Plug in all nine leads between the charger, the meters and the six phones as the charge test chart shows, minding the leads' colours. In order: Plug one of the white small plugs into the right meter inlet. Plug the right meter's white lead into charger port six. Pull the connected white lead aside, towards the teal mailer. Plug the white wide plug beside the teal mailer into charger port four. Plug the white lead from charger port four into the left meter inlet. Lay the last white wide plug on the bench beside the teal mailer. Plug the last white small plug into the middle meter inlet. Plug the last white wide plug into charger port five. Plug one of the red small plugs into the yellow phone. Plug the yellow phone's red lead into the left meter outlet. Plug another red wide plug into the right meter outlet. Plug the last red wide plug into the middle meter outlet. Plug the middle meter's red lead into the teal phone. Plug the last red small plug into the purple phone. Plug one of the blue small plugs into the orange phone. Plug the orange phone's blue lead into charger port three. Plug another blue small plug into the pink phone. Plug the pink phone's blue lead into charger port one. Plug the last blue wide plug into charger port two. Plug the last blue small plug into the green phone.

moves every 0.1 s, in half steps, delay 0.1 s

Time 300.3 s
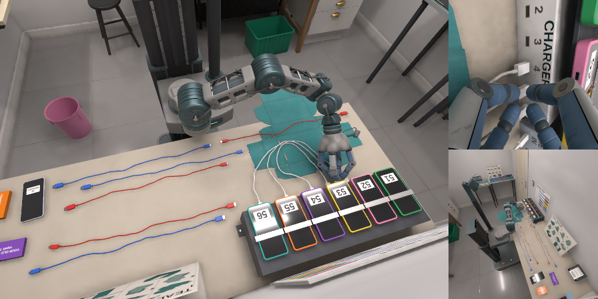C560 R610700339520564426444446438019t500481657i519500657m500519658r481500658e538632394

R461468520500486500500
R436470521500476500500
R417470523500470500500
R410472526502466501500
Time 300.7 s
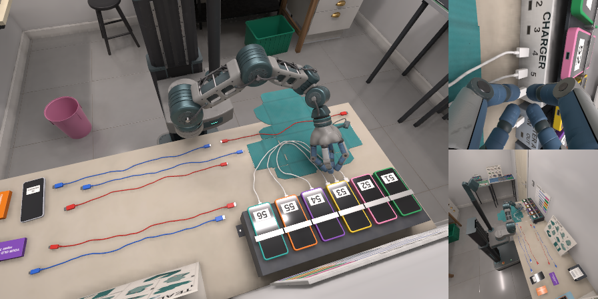C560 R599693344532563430454446430019t500481657i519500657m500519658r481500658e520622394

R409476526501462503500
R408480523501462503500
R407488520502462501500
R409494517502462501500
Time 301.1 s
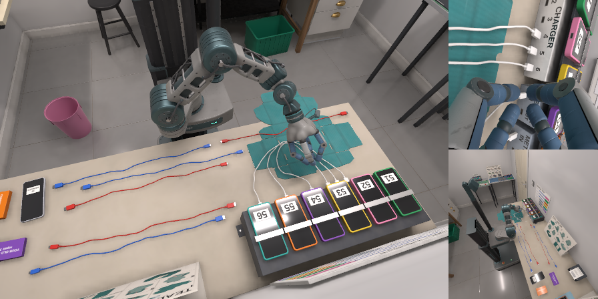C560 R580689349549564441475445420019t500481657i519500657m500519658r481500658e493608391

R410496510502462501500
R413498508502462501500
R414498506502462501500
R415498504501462503500
